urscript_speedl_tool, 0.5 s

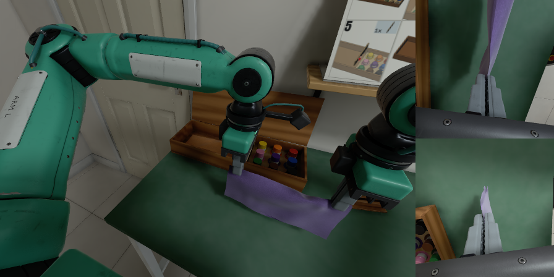R 250 285 186, 1 100 2, -43 2 -90, 2. L 70 283 272, 1 100 0, -44 1 -90, 2. Base. Head 22 36. Camera 462, 0 59 81, 100 0 0

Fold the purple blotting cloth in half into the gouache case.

speedl(in_tool([-0.160, -0.015, -0.023, 0.02, 0.00, -0.02]), a=5) # right
rq_move(250) # right
speedl(in_tool([-0.159, -0.011, -0.024, 0.02, 0.00, -0.01]), a=5) # left
rq_move(253) # left
set_base([0.000, 0.000, 0.000])
set_head([0.00, 0.00])
